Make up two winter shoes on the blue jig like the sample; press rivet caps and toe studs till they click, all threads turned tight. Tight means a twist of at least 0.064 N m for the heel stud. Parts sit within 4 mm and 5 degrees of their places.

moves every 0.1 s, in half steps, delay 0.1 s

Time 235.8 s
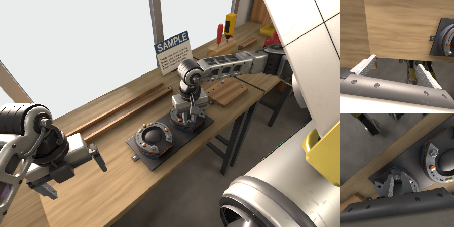C546 R511630364500600500408500460022e580580384 L439606298500600500584500554110e437565227

R500500500500394500500
R500500500500394500500
R500500500500392500500
R500500500500392500500
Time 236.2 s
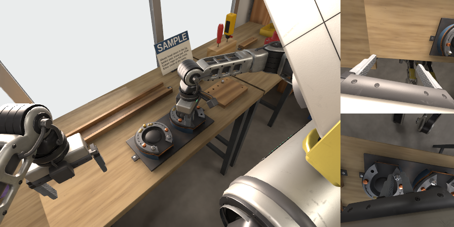C546 R511630364500600500465500406022e580579384 L439606298500600500584500554110e437565227

R500500500500394500500
R500500500500394500500
R500500500500394500500
R500500500500394500500
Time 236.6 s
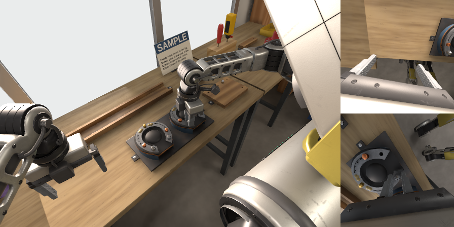C546 R511630364500600500544500410022e580577385 L439606298500600500584500554110e437565227

R500500500500394500500
R500500500500394500500
R500500500500394500500
R500500500500392500500
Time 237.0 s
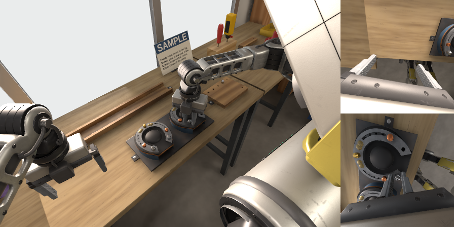C546 R511630364500600500595500469022e580576385 L439606298500600500584500554110e437565227

R500500500500392500500
R500500500500394500500
R500500500500394500500
R500500500501394498500
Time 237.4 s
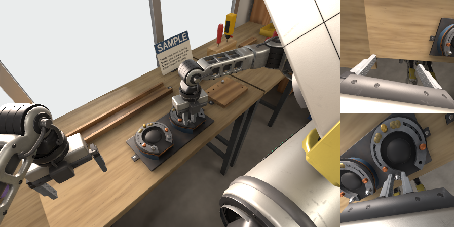C546 R511630364499600500588500548022e580575385 L439606298500600500584500554110e437565227

R500500500501400498500
R500500500500438500500
R500500500500478500500
hold
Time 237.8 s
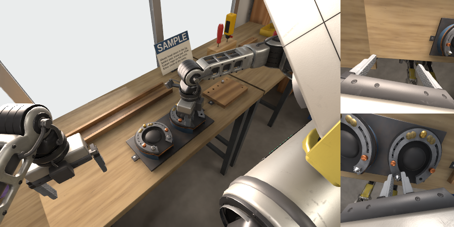C546 R511630364500600500540500592022e580574385 L439606298500600500584500554110e437565227

hold
R500500500500502500478
hold
hold
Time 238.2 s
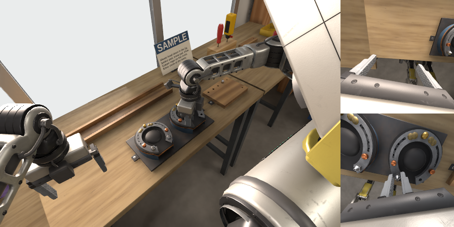C546 R511630364500600500538500592013e580574385 L439606298500600500584500554110e437565227

hold
R500500500500506500500
R500500500500544500500
R500500500500586500500e502498501
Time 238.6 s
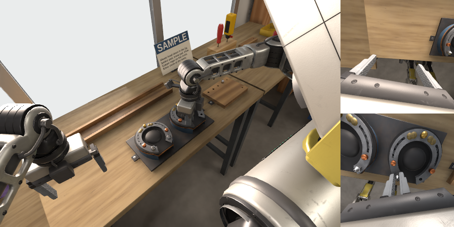C546 R511630364500600500544500590013e580574385 L439606298500600500584500554110e437565227

R500500500500604500500
R500500500500606500500
R500500500499606502500
R500500500499606502500
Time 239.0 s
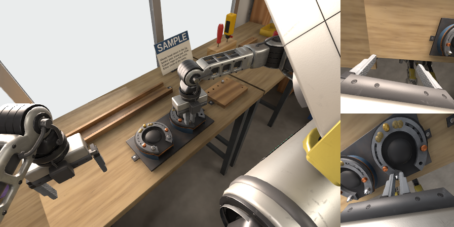C546 R511630364500600500594500534013e580574385 L439606298500600500584500554110e437564227

R500500500500608500500
R500500500500608500500
R500500500500606500500
R500500500500606500500
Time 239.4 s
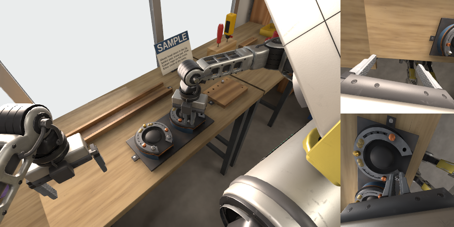C546 R511630364500600500589500455013e580576385 L439606298500600500584500554110e437564227

R500500500500606500500
R500500500500608500500
R500500500502608501500
R500500500502606501500
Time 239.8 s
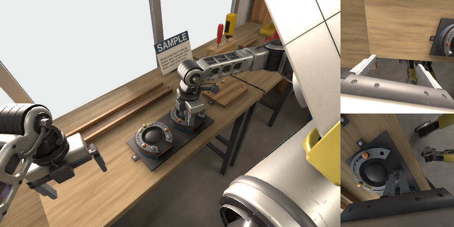C546 R511630364500600500529500404013e580577385 L439606298500600500584500554110e437564227

R500500500500606500500
R500500500500608500500
R500500500500608500500e502500501
R500500500500606500500
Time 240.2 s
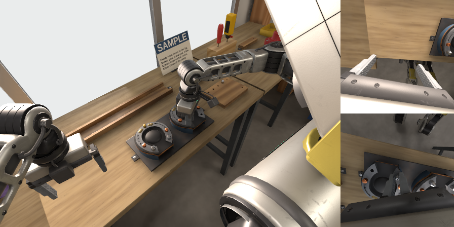C546 R511630364500600500451500413013e580579384 L439606298500600500584500554110e437564227

R500500500500606500500
R500500500502606501500
R500500500500606500500
R500500500500608500500
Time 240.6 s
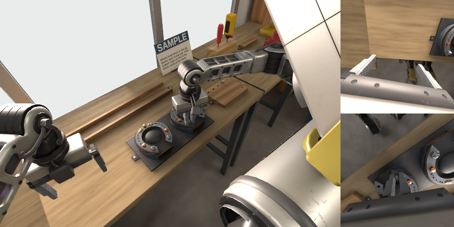C546 R511630364500600500403500475013e580580384 L439606298500600500584500554110e437565227

R500500500500608500500
R500500500500606500500
R500500500500606500500
R500500500500600500500
